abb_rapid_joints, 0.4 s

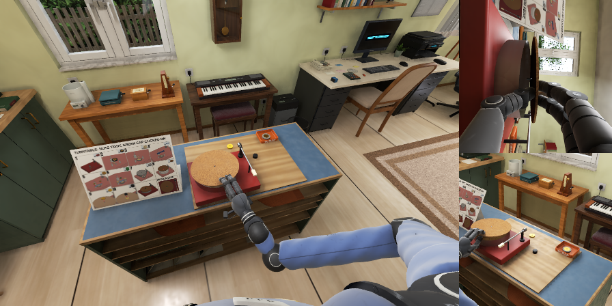R joints 29 44 -96 121 66 -16 23, 627 -52 990, 92 38 2, -2 -1 100, 0, tips 0 -10 176, 15 10 178, -15 10 178. Torso joints 868. Base. Head -7 46. Camera 134 -16 1685, 69 -8 -72, -12 -99 0
MoveAbsJ [28.7,43.8,-95.8,120.7,65.8,-16.3,22.6], vmax, fine, tool0;
g_MoveTo 0.0;
Set_thumb [0.0,-10.5,175.8];
Set_index [15.2,9.7,178.4];
Set_middle [-15.2,10.4,177.9];
Set_torso [868.4];
Set_base [0.0,0.0,0.0];
Set_head [-6.8,45.8];

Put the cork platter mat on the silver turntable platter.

MoveAbsJ [28.6,43.6,-95.7,120.3,65.7,-16.3,22.8], vmax, fine, tool0;
g_MoveTo 8.3;
Set_thumb [0.0,-16.7,176.1];
Set_index [15.2,16.3,178.2];
Set_middle [-15.2,15.9,177.7];
Set_base [0.0,-0.1,0.0];
